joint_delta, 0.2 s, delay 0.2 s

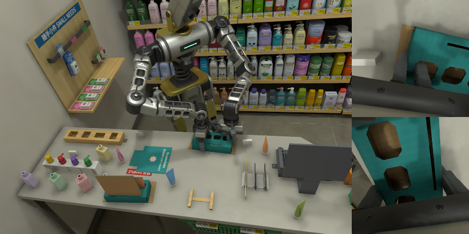R joints 80 38 -105 102 76 -71 21, 419 -149 19, 3 0 -100, 72 -69 2, 86. L joints 59 -2 -65 62 -131 88 10, 503 -47 30, 9 -7 -99, -70 -72 -1, 12. Torso joints 467. Base. Camera 1183 -550 1027, -69 25 -68, 47 87 -15

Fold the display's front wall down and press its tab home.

R495495502484514499486490 L501494499484505501494497 T498 B500500500
